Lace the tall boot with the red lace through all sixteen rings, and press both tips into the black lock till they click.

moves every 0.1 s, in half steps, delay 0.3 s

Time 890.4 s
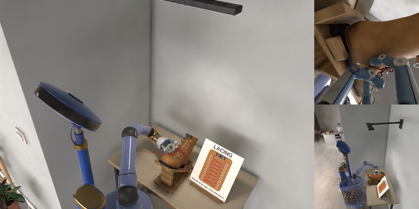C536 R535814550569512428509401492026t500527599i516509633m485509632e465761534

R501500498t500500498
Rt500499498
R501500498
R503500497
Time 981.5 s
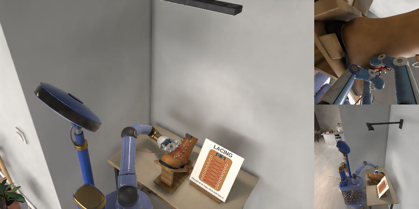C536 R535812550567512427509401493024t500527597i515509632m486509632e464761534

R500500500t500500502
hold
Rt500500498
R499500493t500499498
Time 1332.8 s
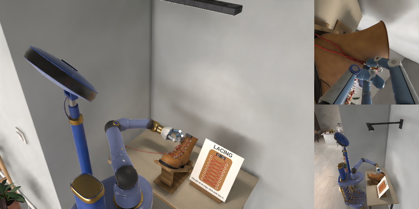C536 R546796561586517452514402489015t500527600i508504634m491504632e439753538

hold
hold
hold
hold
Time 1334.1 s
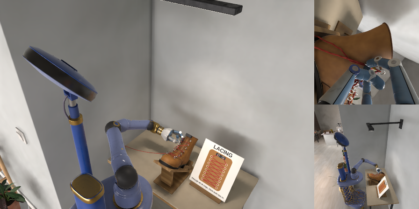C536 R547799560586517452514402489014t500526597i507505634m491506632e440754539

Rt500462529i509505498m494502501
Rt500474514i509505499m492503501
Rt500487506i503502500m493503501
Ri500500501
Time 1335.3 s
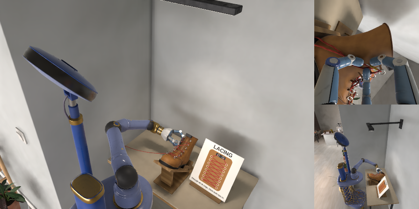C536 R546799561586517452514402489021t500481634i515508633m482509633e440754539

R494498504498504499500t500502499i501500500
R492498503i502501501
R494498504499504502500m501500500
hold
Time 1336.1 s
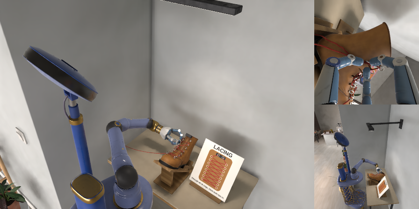C536 R544798562584518449514402489018t500483633i514508633m485509633e441755539

Rt500505502
Rt500510495
Rt500510495
Rt500510495
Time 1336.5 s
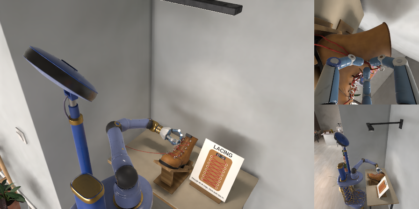C536 R544798562584517449514402489015t500487635i514508633m485509633e441755539

Rt500509494
Rt500509494
Rt500509493
Rt500509493
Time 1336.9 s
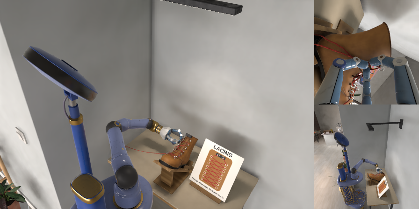C536 R544798562584517449514402489007t500499627i514508633m485509633e441755539

Rt500508493
Rt500508492
Rt500508492
R500496500t500507492
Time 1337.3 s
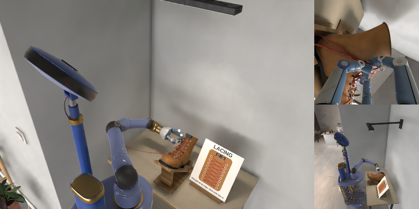C536 R544798562584517449514402489013t500510619i514508633m485509633e441755539

R503486497500502500500t500507492
R509476495500504500500t500506492
R512480492t500506493
R512488492t500506493
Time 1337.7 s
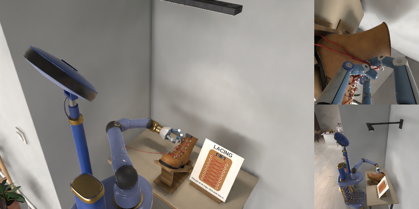C536 R544797562584517448514402489018t500518610i514508633m485509633e441754539

R509494495t500505493
Rt500504495
hold
R501500498
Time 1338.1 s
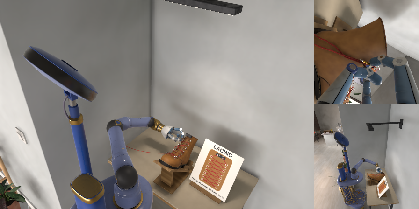C536 R546794560583517447513402489023t500525601i514508633m486508632e442752539

Rt500501501
Rt500501502
R503500497t500500501
Rt500499499
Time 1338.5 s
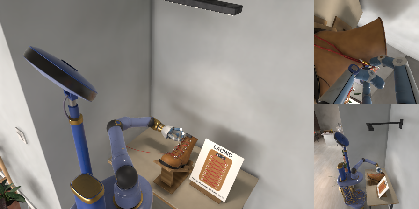C536 R546794560583517447513402489024t500527599i514508633m486508632e442752539

R506500496t500499499
Rt500499499
R500500500t500500498
Rt500500499
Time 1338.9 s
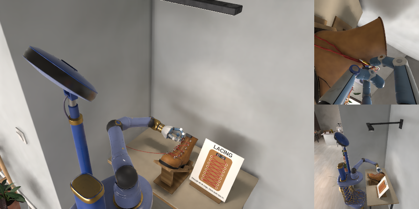C536 R546794560583517447513402489024t500527599i514508633m486508632e442752539

hold
Rt500500501
hold
Rt500501502
hold
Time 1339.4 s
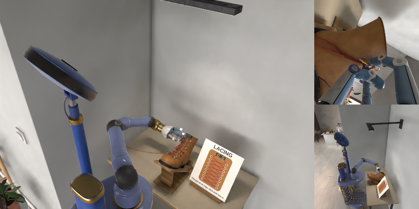C536 R546794560583517447513402489023t500527598i514508633m487508632e442752539

R503500499t500500498
R503500497t500499499
R505500498
R506500496t500499499
Rt500500499
R500500500
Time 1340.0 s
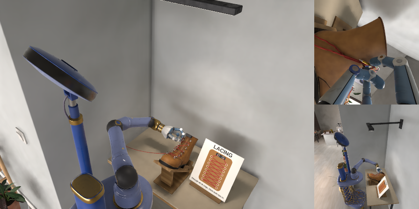C536 R547794560583517447513402489023t500527599i514508633m487508632e442752539

Rt500501501
hold
Rt500501502
hold
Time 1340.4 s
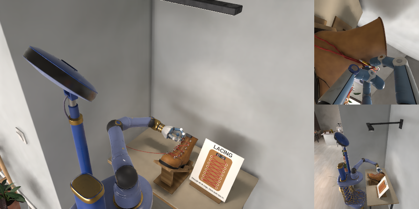C536 R547794560583517447513402489023t500527598i514508633m487508632e442752539

Rt500499499
Rt500499499
R503500497499504502500
R503500497499510502500t500500499
R505502498497512501500
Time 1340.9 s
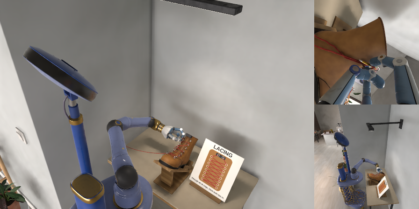C536 R547794560583517447513402489023t500527599i514508633m487508632e442752539

R505502498497512501500t500501500
R503502497499510502500t500500501
Rt500500502
Rt500500502m498500501
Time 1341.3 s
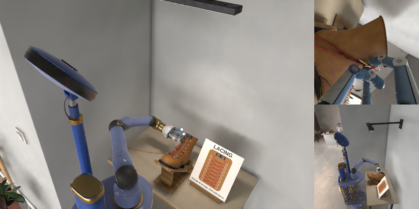C536 R547794560579517442514402489023t500527597i515508633m487508631e447754541

hold
Rt500499498
Rt500499499
Rt500499499
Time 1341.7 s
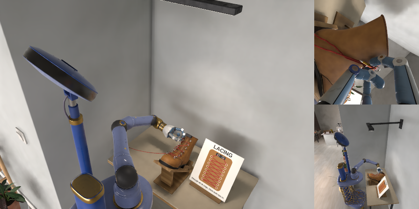C536 R547794560577518439514402489024t500528600i514508632m487509631e449754541

Rt500500499
hold
Rt500501500
R503502497
Rt500500501
R503502497t500500502
hold
Rt500500498
Rt500499498
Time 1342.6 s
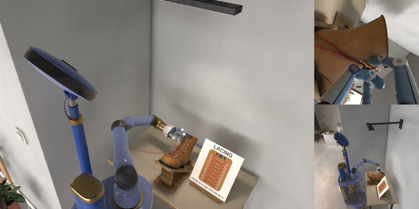C536 R547795560577518439514402489023t500527599i514508632m487509631e449754541

hold
Rt500500499i497498501m503497501
hold
Rt500501500i497498501m503497501
Rt500500501m503497500
Rt500500502m504497500
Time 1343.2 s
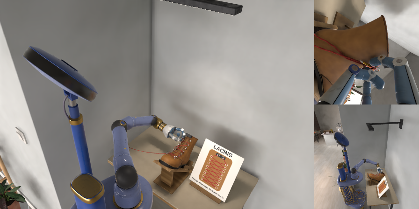C536 R547795560577518439514402489021t500527597i513508633m488508632e449754541

Rt500500502i499500500
Rm504497499
Rt500500498m505497498
Rt500499499
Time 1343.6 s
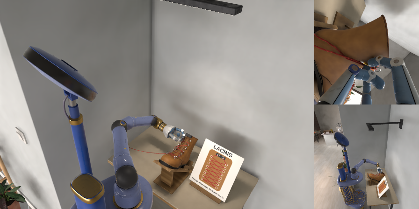C536 R547795560577518439514402489016t500527599i511506633m492505632e449754541

Rt500499499
Rt500500499
hold
Rt500501500
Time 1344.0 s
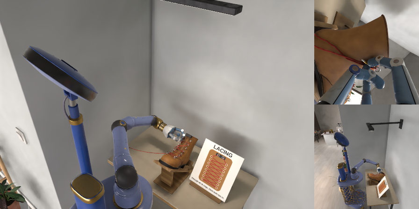C536 R547795560577518439514402489014t500527598i511506633m494503632e449754541

R502500501t500500501
R498498504t500500502
R493496506
R488494508
R490494508
